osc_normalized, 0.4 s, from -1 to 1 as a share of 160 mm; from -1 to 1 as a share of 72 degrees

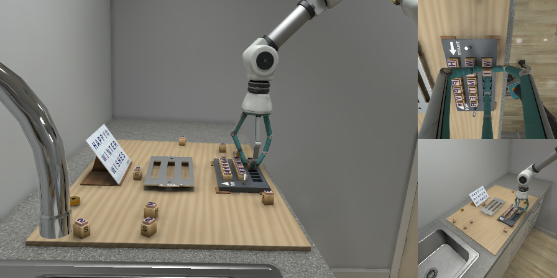R 188 -613 44, 0 -1 -100, -58 82 -1, 24, tips 0 -21 199, 16 10 199, -13 7 198. Base. Camera 771 201 360, -46 -85 -25, -89 46 5

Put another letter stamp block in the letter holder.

[-0.001, 0.004, 0.005, 0.000, 0.000, 0.000, 0.71, 0.000, -0.008, 0.001, 0.000, 0.000, 0.000, 0.000, 0.000, 0.000, 0.000, 0.000, 0.000]
